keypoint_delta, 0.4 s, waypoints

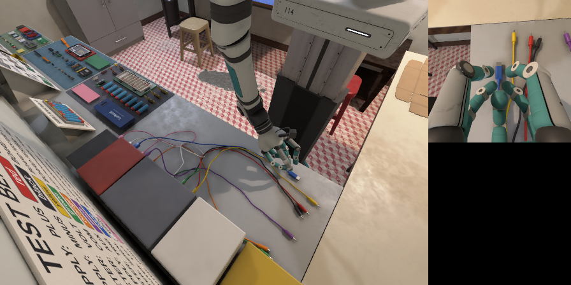R 239 624 362, 54 66 -53, -79 61 -5, 25, tips 0 -29 147, 27 -9 146, 7 10 147, 12 -17 93, -12 -4 146. Base. Camera 669, -2 80 60, 100 3 0

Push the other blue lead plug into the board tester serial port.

R509527493500502503500502503t500500500i500500500m500500500r500500500l500500500 B500500500
